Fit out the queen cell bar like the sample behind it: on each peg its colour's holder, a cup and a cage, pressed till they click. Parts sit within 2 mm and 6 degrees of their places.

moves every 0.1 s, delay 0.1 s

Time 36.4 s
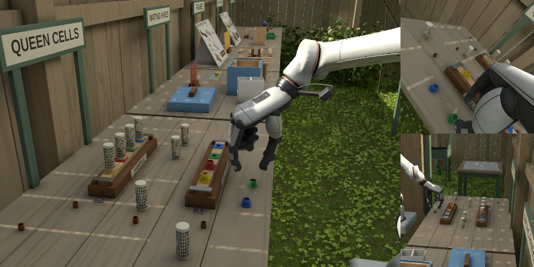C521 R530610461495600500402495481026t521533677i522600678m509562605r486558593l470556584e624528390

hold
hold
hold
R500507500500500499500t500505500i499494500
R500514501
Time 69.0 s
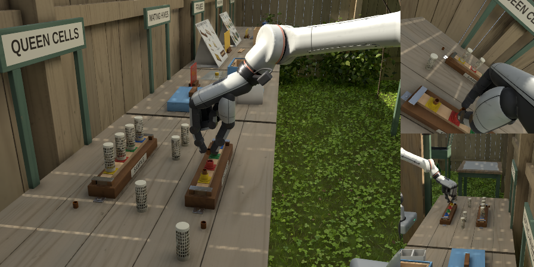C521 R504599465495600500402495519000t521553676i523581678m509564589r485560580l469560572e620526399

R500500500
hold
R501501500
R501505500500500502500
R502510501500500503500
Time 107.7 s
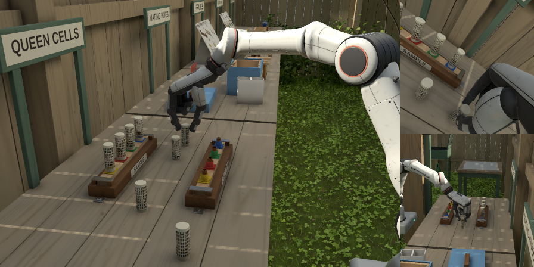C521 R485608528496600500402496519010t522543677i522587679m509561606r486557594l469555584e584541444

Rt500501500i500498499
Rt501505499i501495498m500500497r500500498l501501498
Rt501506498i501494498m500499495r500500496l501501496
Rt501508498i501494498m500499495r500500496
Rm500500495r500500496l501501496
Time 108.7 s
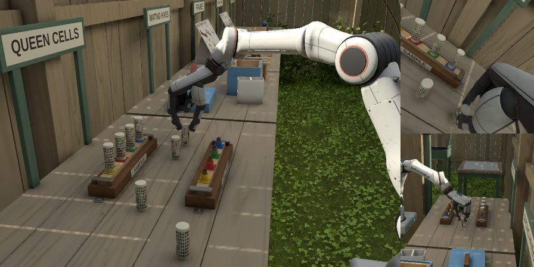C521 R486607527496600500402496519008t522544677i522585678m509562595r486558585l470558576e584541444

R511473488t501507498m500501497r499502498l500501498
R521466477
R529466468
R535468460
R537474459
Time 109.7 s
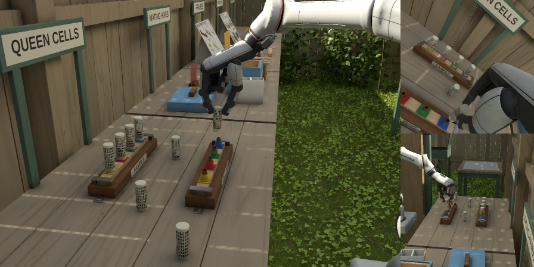C521 R510586501495600501402495519008t522544676i522586678m509563592r485560582l469559574e606527415

hold
hold
hold
hold
hold
R501500500
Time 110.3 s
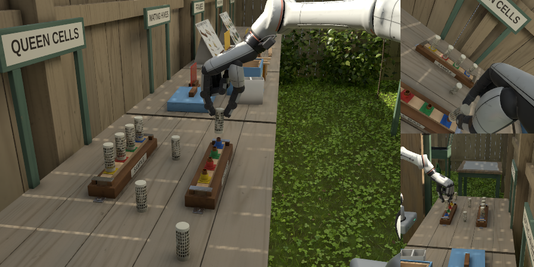C521 R511586500496600500402496519008t522544676i522586678m509563592r485560582l469559574e607527414

hold
R500500500
R500500499
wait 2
R499505501500500498500
R498511501499500497500
R498513501
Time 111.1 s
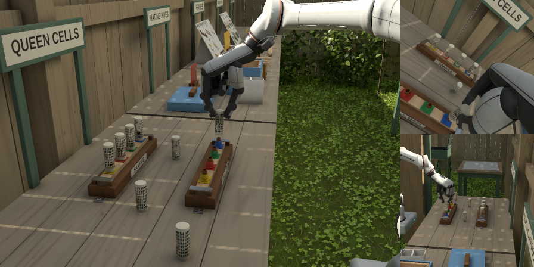C521 R511588500498600500402498519008t522544676i522586678m509563592r485560582l469559574e606527415

R500511500
R501510499
R501509499
R502507499
R502506499
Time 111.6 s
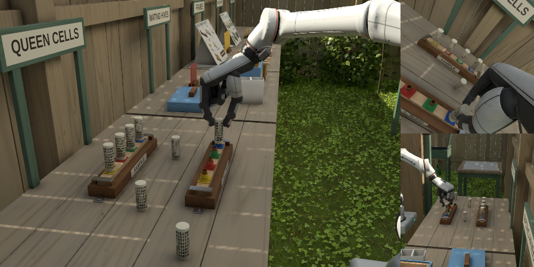C521 R510594500499600499402499519008t522544676i522586678m509563592r485560582l469559574e605527416

R501505499
R500505499
hold
R501501499
hold
hold
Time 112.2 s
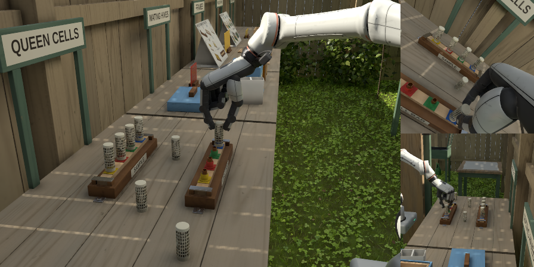C521 R511596500499600500402499519008t522545676i522586678m509563592r485560582l469559574e606527415

R501494499
R500488498
R498482490
R496481479
R494487470
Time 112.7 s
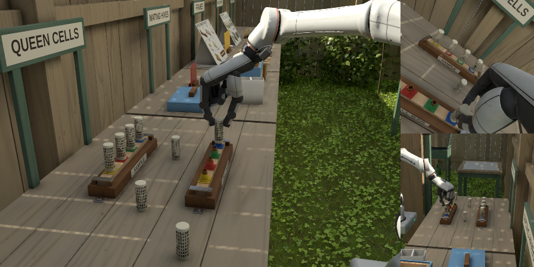C521 R510592498499600499402499519008t522545676i522586678m509563592r485560582l469559574e606527414

R492497465
R494501471
R496501481
R499505492
R500509498
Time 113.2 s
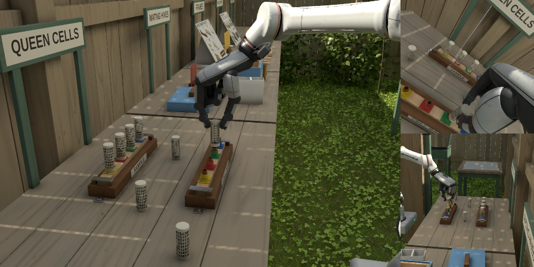C521 R507590484499600500402499519008t522545676i522586678m509563592r485560582l469559574e612526406

R500510500
R501509499
R501508499
R502506499
R501506499
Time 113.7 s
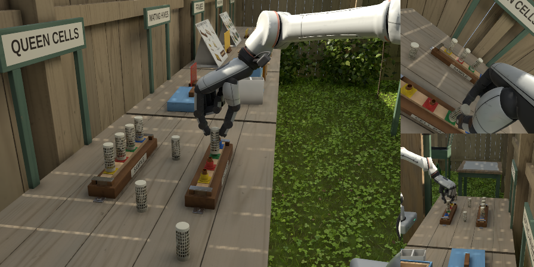C521 R507595483499600500402499519008t522545676i522586678m509563592r485560582l469559574e612526406

R501505499
hold
hold
R500495500
R500488498
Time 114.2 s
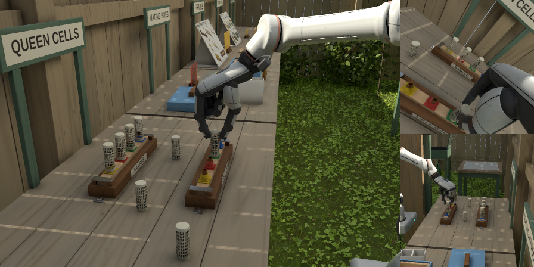C521 R507596483499600500402499519008t522545676i522586678m509563592r485560582l469559574e612526406

R498482489
R496481479
R494488471
R492496466
R494501472
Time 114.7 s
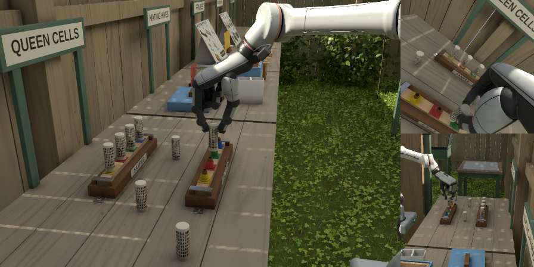C521 R505589473499600500402499519008t522545676i522586678m509563592r485560582l469559574e617526402

R496502482
R498505492
R500509498
R501510500
R501509500
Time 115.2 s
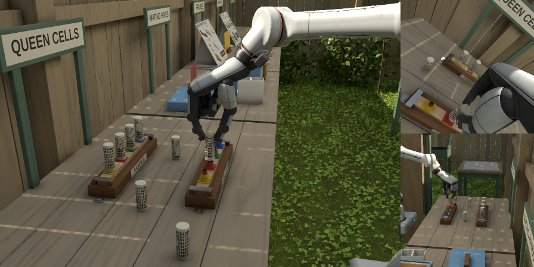C521 R504592466499600500402499519008t522545676i522586678m509563592r485560582l469559574e619526400

R501507499
R502506499
R501506499
R501504500
R501502500
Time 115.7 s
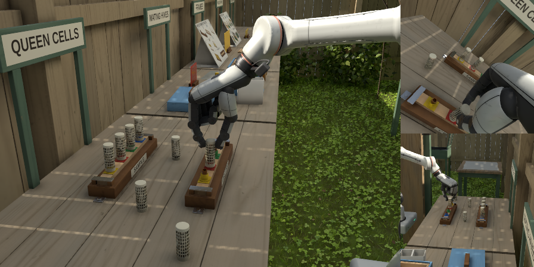C521 R504596466499600500402499519008t522545676i522586678m509563592r485560582l469559574e619526400

hold
hold
R500495499
R500488498
R498482490
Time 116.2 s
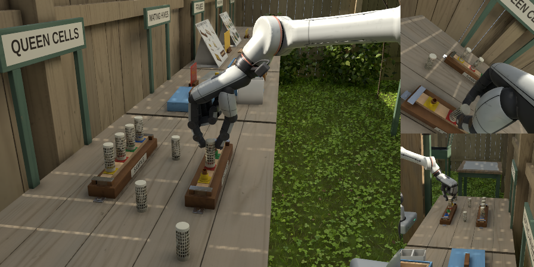C521 R504595465499600500402499519008t522545676i522586678m509563592r485560582l469559574e619526400

R496481480
R493488470
R492497467
R494501472
R496502481
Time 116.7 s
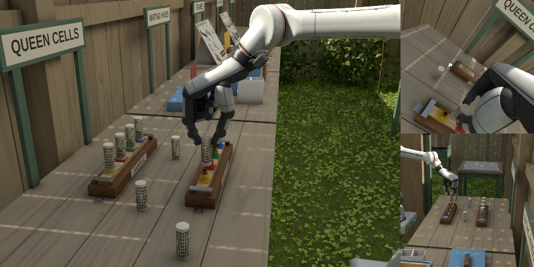C521 R501589452499600500402499519008t522545676i522586678m509563592r485560582l469559574e623527398

R498505492
R500509498
R501510500
R501509500
R501508499
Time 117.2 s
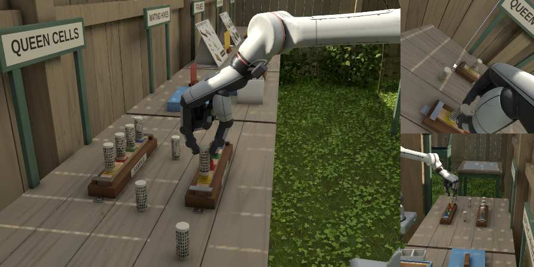C521 R500593449499600500402499519008t522545676i522586678m509563592r485560582l469559574e625527398

R502507499
R501505500
R500504500
hold
R501502500
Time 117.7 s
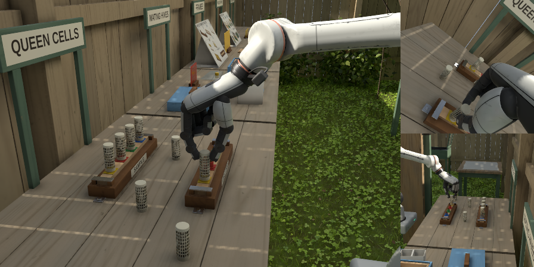C521 R500596448499600500402499519008t522545676i522586678m509563592r485560582l469559574e625527398

hold
hold
R501501500t501505499i500496499r500501499
R501500500t500502500i500499500r500500499
Rt500499500i500501500r500499500
Rt500499500i500501500r500500501
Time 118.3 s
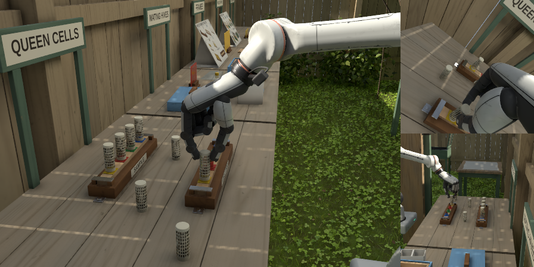C521 R501596449499600500402499519009t522544676i522586678m509563592r486560582l469559574e625527398

Rt500498500i500502500
R500499500t500497500i500502500
R500492500501500501500t500494500i499507500m500500502r500499502l500499502
R501484500501500503500t500490500i499511500m500500503r500498506l501497504
R500481500t500493500m500496506r500498506l500499503
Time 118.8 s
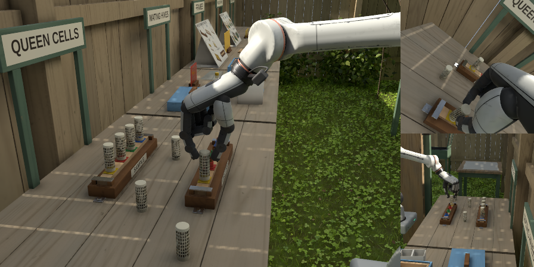C521 R500595449498600500402498519015t521540677i522590678m509563592r486559583l469559574e626527398

R496483501t500496500i500505500m500499509r500499506l501497505
R487489502i500502500r500500505
R481495503m499502505r500500503l501498504
R482500504m499500503r500500503
R487502503m500500503l501500502
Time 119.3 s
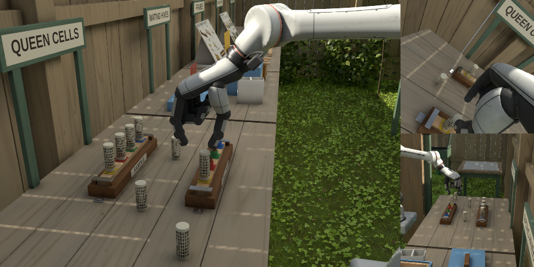C521 R496588449497600500402497519027t521533677i522600678m509561602r486557592l470554581e623526400

R494503502l500501502
R499504501
R501507500l500501501
R501509500
R501513500
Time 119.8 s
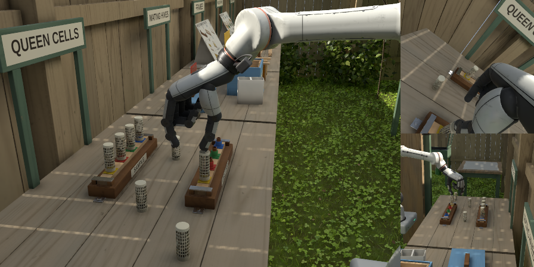C521 R492590450497600501402496519026t521533676i522601678m509561605r486557594l470555584e620526401

R500517500
R500520500t500498501
R500524500
hold
R499523500
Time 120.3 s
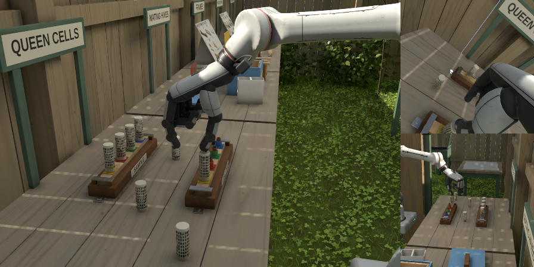C521 R492590450498600500402498519025t521535675i522601678m509561605r486557594l470555584e619526402

R499513500t500496502
R499503500t500495502
R499494500
R500488499t500495502
R501488499t500499500
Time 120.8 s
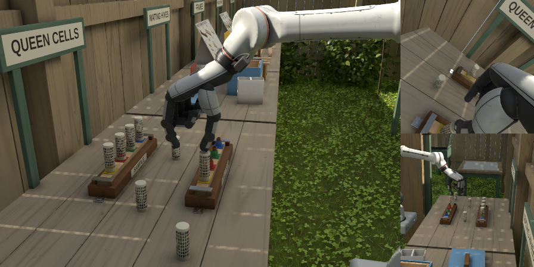C521 R492590450499600500402499519028t521532677i522601678m509561605r486557594l470555584e619526402

R501494500t500502499
Rt500503499
hold
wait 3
R501500501
hold
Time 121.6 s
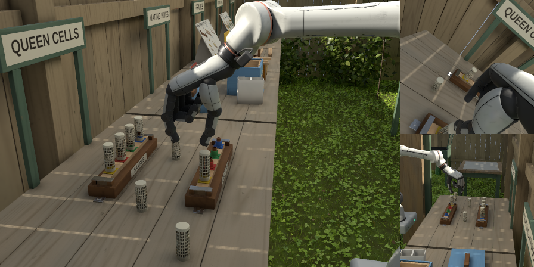C521 R492587450496600501402496519027t521533677i522601678m509561605r486557594l470555584e620526401

hold
R500500500
hold
R500498502
R499495505
R498494513
R496496524
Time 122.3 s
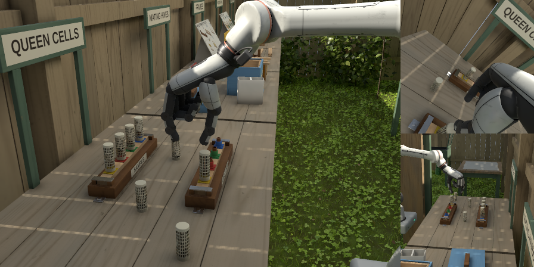C521 R492586451496600501402496519027t521533677i522601678m509561605r486557594l470555584e619526402

R493501535
R490506545
R489510551
R489513551
R489515551
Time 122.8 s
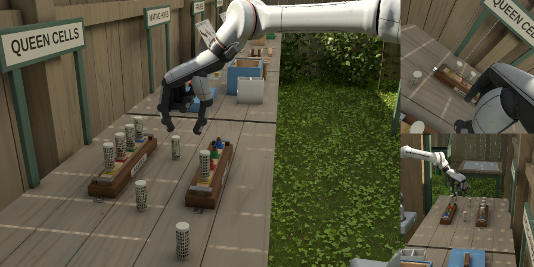C521 R486588474497600500402497519027t521533677i522601678m509561605r486557594l470555584e603527413

R489516551
R491515547
R493512537
R495508527
R496505517
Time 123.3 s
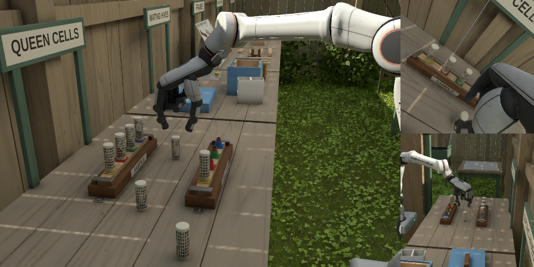C521 R481596498497600499402497519027t521533677i522601678m509561605r486557594l470555584e591532427

R498502508
hold
R501499500
hold
R501499499
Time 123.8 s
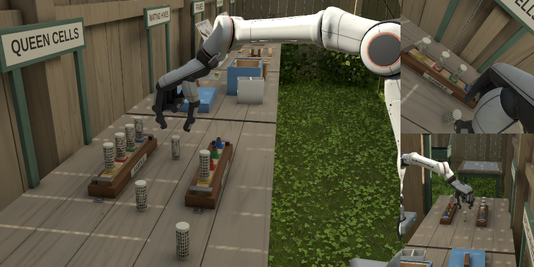C521 R480598502496600500402496519027t521533677i522601678m509561605r486557594l470555584e590533428

hold
hold
R501498498
hold
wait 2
R501507500t500503500i500497500
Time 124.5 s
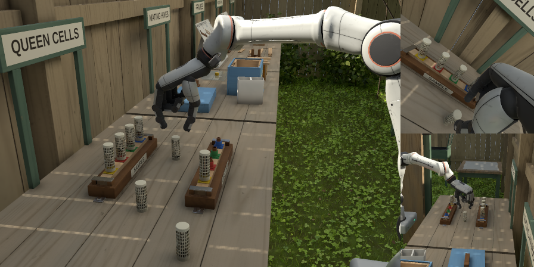C521 R480597501496600500402496519027t521533677i522601678m509561605r486557594l470555584e590532428

R501515500t500506500i500495500
R501519500i500495500
R501517500t500505500i500495500
R501514499t500505500i500495500
R501509499t500505500i500494500
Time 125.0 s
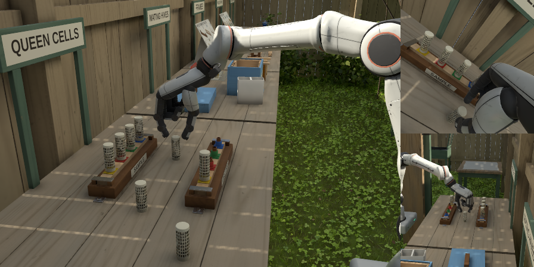C521 R480606502496600500402496519017t522539677i522595678m509561605r486557594l470555584e589533428

R501504499t500505500i500494500
R501502500t500505500i500494500
Rt499505500i500494500
Rt500501499i500498499
Rt500505498i501494498m500500498r500500498l500500499
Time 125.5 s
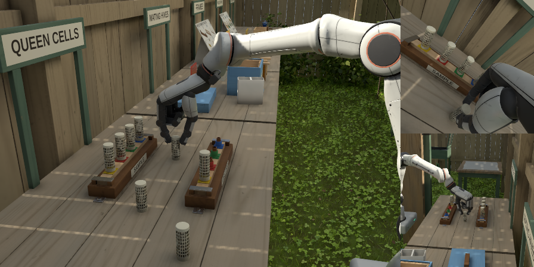C521 R480608502496600500402496519008t522545677i522588679m509561605r486557594l470555584e589533428

Rt501507498i501493498m500499495r500500496l501501496
Rr500500496
R501499499m500500495r500500496l501501496
Rm500500495r500500496l501501497
Rr500500496l500501497
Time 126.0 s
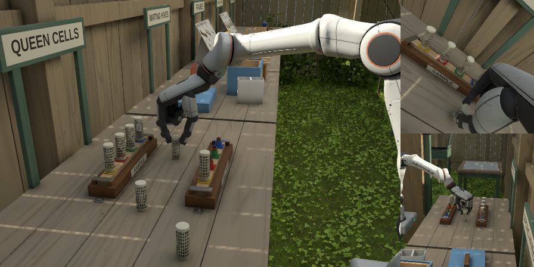C521 R480608502496600500402496519007t522546677i522587678m509561600r486557589l470556580e589533428

Rm500500496r500501496l500501497
R501496500
R501491499m500501497r500501497l500501497
R506483499
R512475498m500501498r499502498
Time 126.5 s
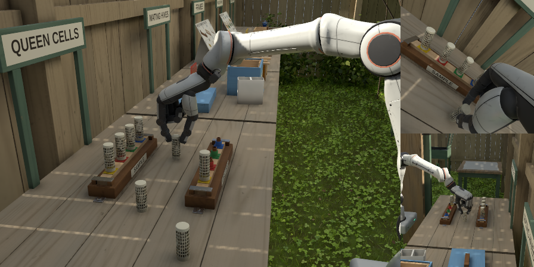C521 R480606502496600500402496519007t522546677i522587678m510562594r486558584l470558575e590533428

R523469498
R534466497
R544467497
R546472497
R542482497500500499500
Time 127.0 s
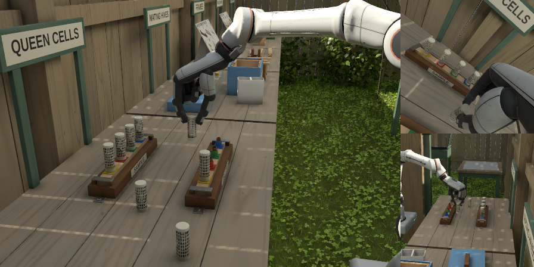C521 R494591501495600501402495519008t522546677i522587678m510563592r486560582l469559574e599529421

R535491497
R525499498
R514503498
R507503499
hold
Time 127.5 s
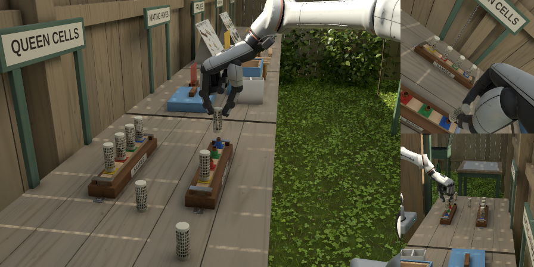C521 R511586500495600501402495519008t522546677i522587678m510563592r486560582l469559574e607527413

hold
hold
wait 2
R500500500
hold
R500500500
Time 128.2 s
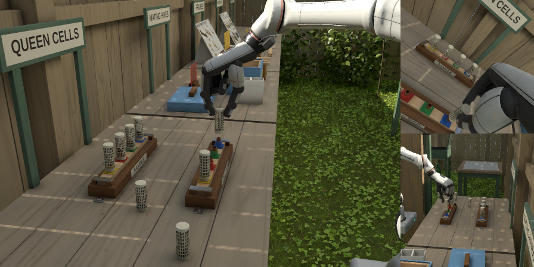C521 R511587500496600501402496519008t522546677i522587678m510563592r486560582l469559574e607527414

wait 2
R500505499
R500511500499500500500
R500513500
R500512500
R501510499
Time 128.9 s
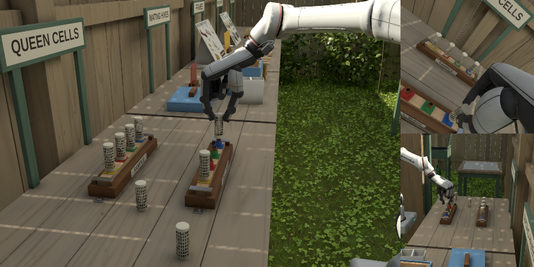C521 R511590500496600500402496519008t522546677i522587678m510563592r486560582l469559574e606527415

R501508499
R501507499
R502507498
R501505499
R501503499
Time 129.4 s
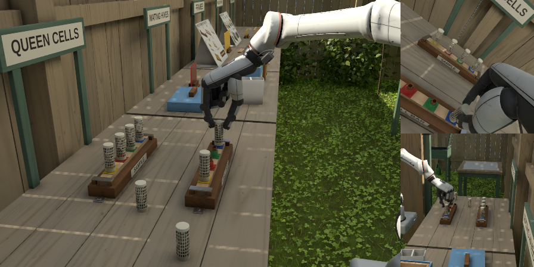C521 R511596500496600500402496519008t522546677i522587678m510563592r486560582l469559574e607527414

R501503499
hold
hold
R500501500t500503499i500497499
R500500500t500499500i500499500
R501500499i500501500
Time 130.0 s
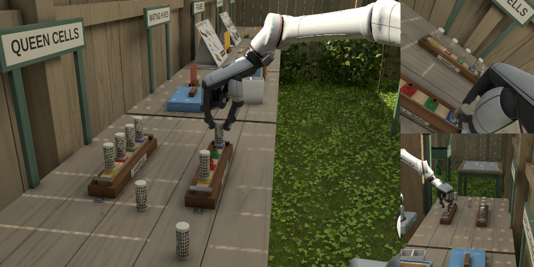C521 R511596500496600500402496519008t522546677i522587678m510563592r486560582l469559574e607527414

R501500499t500499500i500502500
Rt500498500i500502500
R500498500t500497500i499503500
R500492499t500492500i499508500m500499504r500498503l500499502
R500485499501500500500t500490500i500511500m500497506r501496505l500500505
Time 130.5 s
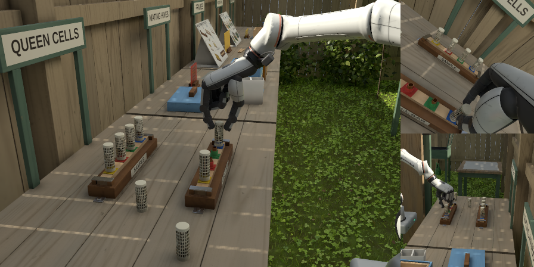C521 R511596500496600500402496519012t521543677i522590679m510563592r486560582l469559574e607527414

R499482500i500508500m499499510r500498509l500499505
R496483501
R487489502m499502505r500501505l500500502
R481494504m500501503r500500503l500500502
R482499504r500500502l500500502
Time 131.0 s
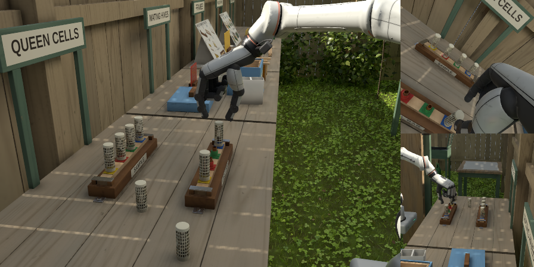C521 R508588500496600501402496519027t521533677i522601679m509561603r486557592l469557580e606527415

R487502503m500500502l500500502
R493503501l501500502
R499504500l501499501
R501507499l501499501
R501509500
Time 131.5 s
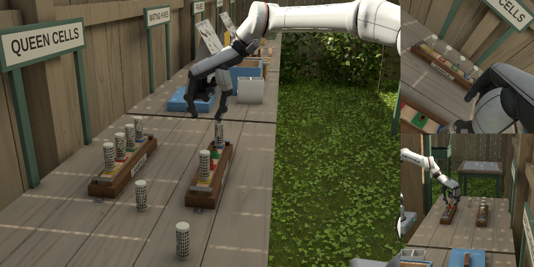C521 R502590501497600501402497519027t521532677i522601679m509561605r486557593l469557583e602528419

R500513500l500499501
R500516500
R500520500l501499501
R500524500
R499524500t500497501
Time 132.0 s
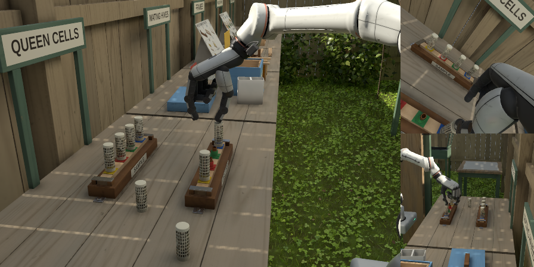C521 R503590501498600501402498520025t521535676i522601679m509561605r486557594l470556584e602528419

R499522501
R498513501t500495502
R498502500
R499494500t499494502
R500487500
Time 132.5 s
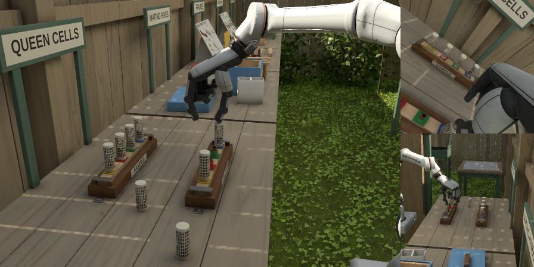C521 R502590501499600500402499519026t521534676i522601679m509561605r486557594l470555584e601528420

R501487499t500499501
Rt500502500
hold
Rt500502499
hold
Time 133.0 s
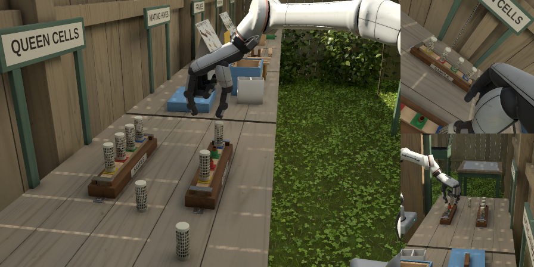C521 R502587501496600501402496519028t521532677i522601679m509561605r486557594l470555584e602528419

R499497496
R496494491
R491494482
R486496473
R480499463
R476503456
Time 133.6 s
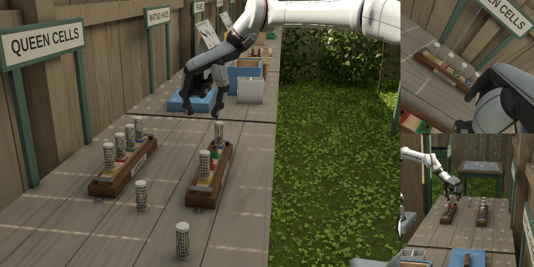C521 R498585494496600501402496519027t521532677i522601679m509561605r486557594l470555584e603527416

R474506452
R474507451
R475508452
R476509454
R475510453
